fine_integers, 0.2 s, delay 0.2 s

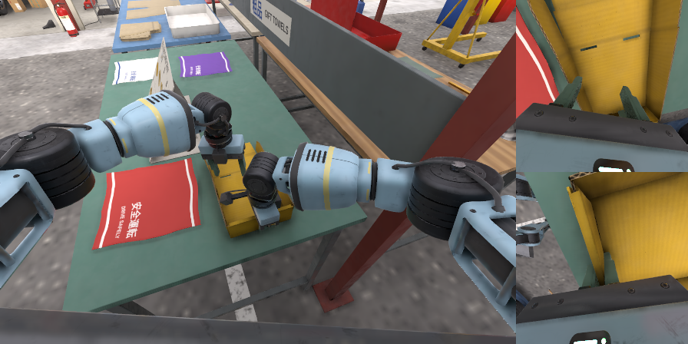R 464 10 820, 0 0 -100, 92 38 0, 9. L 595 108 886, 1 -11 -99, -5 -99 11, 70. Base. Camera 142 4 1395, 67 3 -75, 5 -100 0
46368,954,82037,-17467,-26059,-2,910,59511,10821,88597,30263,-790,203,7021,0,0,0

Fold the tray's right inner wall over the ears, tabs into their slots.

46378,970,80606,-17460,-26051,4,691,59594,10828,88512,30260,-792,184,7021,15,18,4
